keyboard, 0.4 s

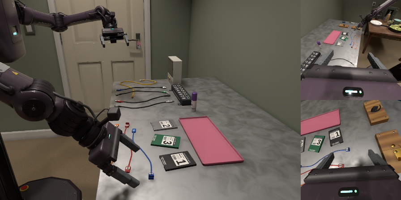R -48 360 439, 68 72 12, 4 13 -99, 110. L -177 129 1076, 27 43 -86, -96 2 -29, 110. Camera 432, -1 38 93, 100 1 0

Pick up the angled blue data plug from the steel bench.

R> d18 r4 w17 k7 e3 j2
